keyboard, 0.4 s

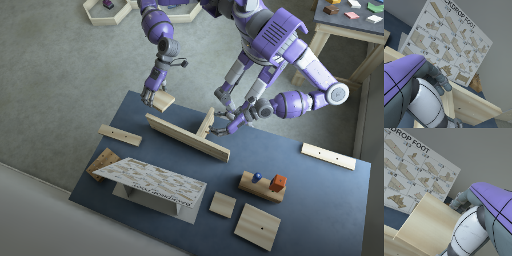R -223 918 566, -14 98 -16, -57 -21 -80, 84, tips 16 -3 125, 21 96 125, 4 96 125, -12 96 122. L 21 1015 491, -89 28 37, 34 -16 93, 50, tips 15 -15 124, 21 -79 126, 4 -81 125, -13 -79 121. Base. Camera 1194, -7 91 41, 100 8 0

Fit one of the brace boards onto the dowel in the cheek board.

R> x15 L> a31 r56 s1 i8 e1 l2 x24 thumb 1 -11 -2 index -1 7 -1 middle 0 4 0 ring 0 2 0
